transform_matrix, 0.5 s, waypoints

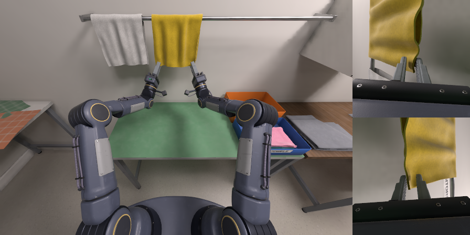R 750 -93 353, 70 33 63, -67 -1 74, 19. L 742 101 354, 70 -33 63, 67 0 -74, 19. Base. Head 0 45. Camera 55 0 623, 70 0 -71, 0 -100 0
right matrix: -0.246 -0.670 0.700 0.750 0.945 -0.005 0.327 -0.093 -0.215 0.742 0.635 0.353; gripper: 0.019
left matrix: -0.239 0.672 0.701 0.742 -0.945 0.003 -0.326 0.101 -0.221 -0.741 0.634 0.354; gripper: 0.019
base: 0.000 0.000 0.000
head: 0.001 0.786

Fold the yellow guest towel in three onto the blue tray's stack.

right matrix: -0.245 -0.671 0.700 0.750 0.945 -0.005 0.326 -0.093 -0.216 0.742 0.635 0.353; gripper: 0.000
left matrix: -0.240 0.671 0.702 0.742 -0.946 0.001 -0.324 0.101 -0.217 -0.742 0.634 0.354; gripper: 0.002
